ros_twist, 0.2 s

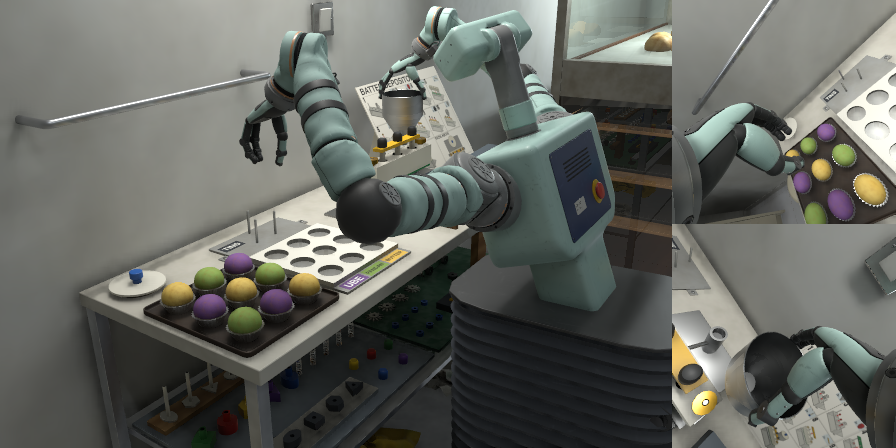R 537 -220 257, -1 -1 -100, 97 26 -1, 81, tips 13 -17 100, 18 94 101, 3 94 103. L 417 416 272, -1 1 -100, -100 -8 1, 34, tips 13 -16 104, 20 -63 105, 5 -63 105. Base. Camera -374 1251 592, 57 -74 -37, -80 -60 -4

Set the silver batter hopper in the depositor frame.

right_twist: {linear: {x: 0.068, y: 0.217, z: 0.034}, angular: {x: 0.00, y: 0.00, z: 0.08}}
right_gripper: {position: 0.081}
right_thumb: {thumb_x: 0.000, thumb_y: 0.000, thumb_z: 0.000}
right_index: {index_x: 0.000, index_y: 0.000, index_z: 0.000}
right_middle: {middle_x: 0.000, middle_y: 0.000, middle_z: 0.000}
left_twist: {linear: {x: 0.000, y: 0.002, z: -0.001}, angular: {x: 0.00, y: 0.00, z: 0.00}}
left_gripper: {position: 0.034}
left_thumb: {thumb_x: 0.000, thumb_y: 0.000, thumb_z: 0.000}
left_index: {index_x: 0.000, index_y: 0.000, index_z: 0.000}
left_middle: {middle_x: 0.000, middle_y: 0.000, middle_z: 0.000}
cmd_vel: {linear: {x: 0.000, y: 0.000}, angular: {z: 0.00}}
